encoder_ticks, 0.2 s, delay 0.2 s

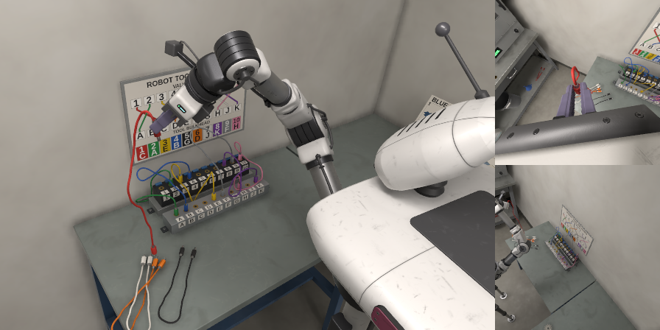R joints 6 124 -41 89 -86 106 49, 532 354 608, 46 50 -73, 74 -67 0, 12. Torso joints 620. Base. Camera -142 542 1025, 69 -41 -60, -47 -88 6
2112,3460,1580,3064,1068,3252,2600,12,620,0,0,2048

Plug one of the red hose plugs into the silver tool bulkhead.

2112,3460,1581,3064,1068,3251,2600,0,620,0,0,2048
